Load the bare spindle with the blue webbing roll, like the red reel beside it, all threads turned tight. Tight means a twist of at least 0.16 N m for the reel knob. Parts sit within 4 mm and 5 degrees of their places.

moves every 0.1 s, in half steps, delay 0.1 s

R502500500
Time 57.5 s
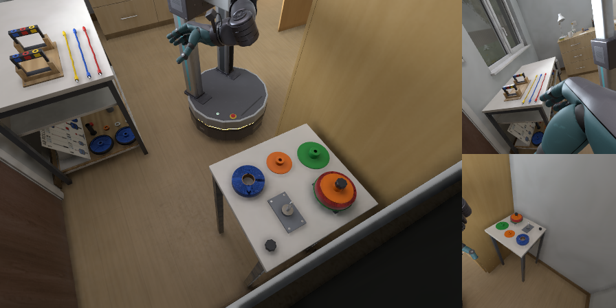C558 R460613421420552470463497593093t515490622i521603619m504605623r487605619l472601598e511593435

B501498500
B502491500
B505482500
B507473500
B509465500
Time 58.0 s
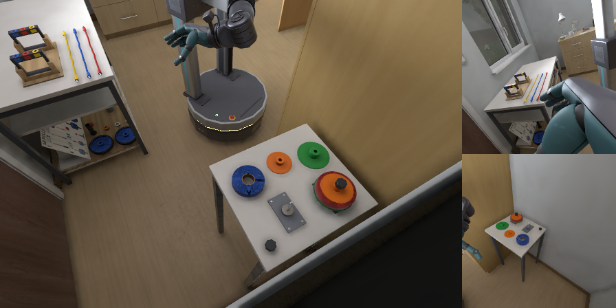C558 R458613416420552470463497593093t515490622i521603619m504605623r487605619l472602598e510593432

B511458500
B513451500
B515445500
B516441500
R502500498 B516438500
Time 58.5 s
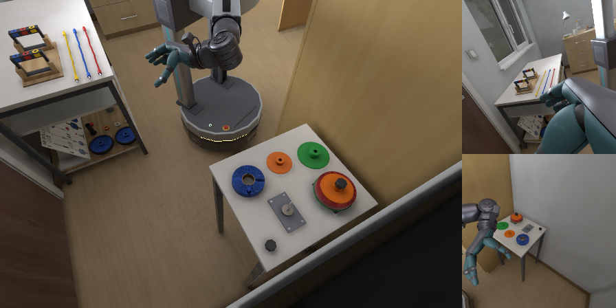C558 R446613391420552470463497593093t515490622i521603619m504605623r487605619l472602598e499593409

B517435500
B518433500
B518434500
B517436500
B516438500
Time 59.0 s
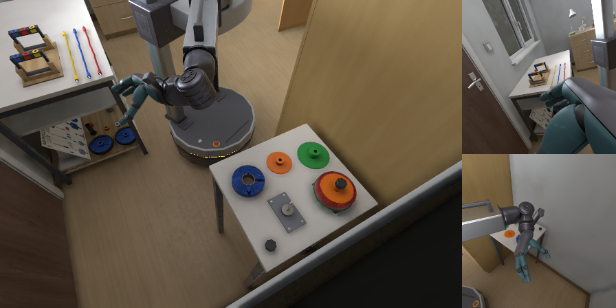C558 R430614357420552470463497593093t515490622i521603619m504605623r487605619l472602598e483592376

B515442500
B514447500
B512453500
B510460500
B509468499
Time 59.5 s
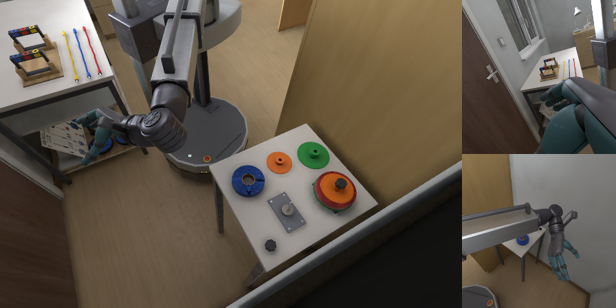C558 R417614330420552470463496593093t515490622i521603619m504605623r487605619l472602598e470592347

B507476499
B504484500
hold
hold
hold
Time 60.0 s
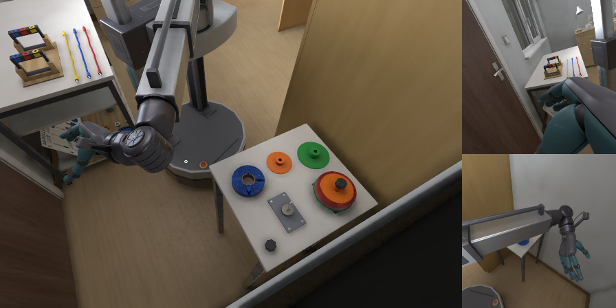C558 R413614322420552470463497593093t515490622i521603619m504605623r487605619l472602598e465592336

hold
hold
hold
Ri498500500m500487501r500495501l500499500
Ri496500500m500463495r500474502l501486506
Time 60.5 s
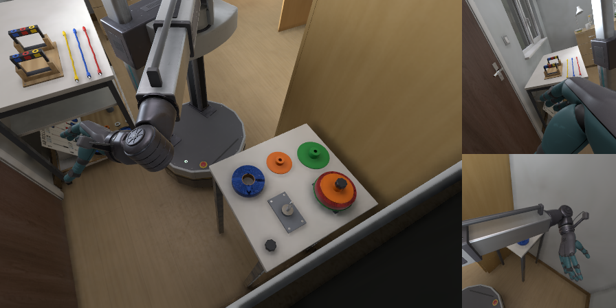C558 R413613322420552470463497593093t515490622i521603619m504605623r487605619l472601598e465592336

Ri495500500m501441477r501442488l504458504
Rm502448467r503436465l508440486
Rm502468470r504455462l508448469
Ri499500500r503482469l507472469
Rm501496493r501497490l503492485
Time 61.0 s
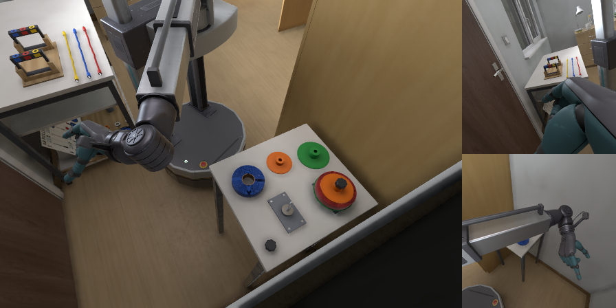C558 R413613322420552470463497593066t515490622i516603619m506538592r491534588l479537583e465592336

Rm500499497r500499497
R507494493497496505500t500503500i500497501r500499496l501499496
R516482479489486516500t500507500i500494502
R526470464480478524500t500510500i500492502
R536464456477472529500t500511500i500490502
